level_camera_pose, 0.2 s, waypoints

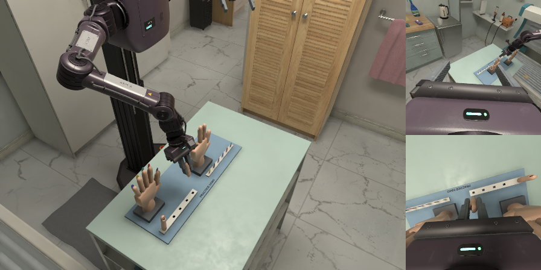R -60 954 757, 24 94 -24, -68 -1 -73, 16. L 149 588 1316, 22 41 -89, -96 -5 -26, 110. Base. Camera 1107, 0 71 70, 100 0 0
R485738439524594476432499427016 L537647579522541411404495474110 B500500500

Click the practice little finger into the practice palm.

R486733445533594491473500404000
